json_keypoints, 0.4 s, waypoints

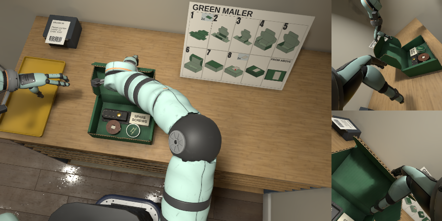R 590 -34 203, 0 0 -100, 100 0 0, 81, tips 12 -10 103, 18 89 104, 3 89 105. L 511 209 192, 13 -23 -96, -49 83 -26, 81, tips 13 10 103, 18 -87 105, 3 -89 105. Base. Camera 214 -200 950, 34 5 -94, 14 -99 0
{"right": {"points": [590.3, -34.0, 323.2, 539.9, -33.8, 203.3, 640.5, -33.5, 203.1], "thumb": [12.4, -10.4, 103.1], "index": [18.0, 88.8, 104.4], "middle": [3.5, 89.2, 105.4]}, "left": {"points": [495.4, 235.7, 308.0, 486.7, 250.3, 179.0, 536.0, 166.7, 205.4], "thumb": [12.6, 10.3, 103.3], "index": [18.0, -87.4, 104.8], "middle": [3.1, -89.0, 105.4]}, "base": [0.0, 0.0, 0.000]}

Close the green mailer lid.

{"right": {"points": [552.1, -34.9, 326.0, 501.9, -34.7, 205.9, 602.4, -34.4, 206.0], "thumb": [12.4, -10.4, 103.6], "index": [17.9, 88.9, 104.4], "middle": [3.6, 88.8, 105.2]}, "left": {"points": [494.6, 235.9, 308.3, 486.1, 250.3, 179.3, 535.2, 167.0, 205.8], "thumb": [12.6, 10.9, 103.3], "index": [18.0, -89.5, 104.8], "middle": [3.2, -89.4, 105.3]}}
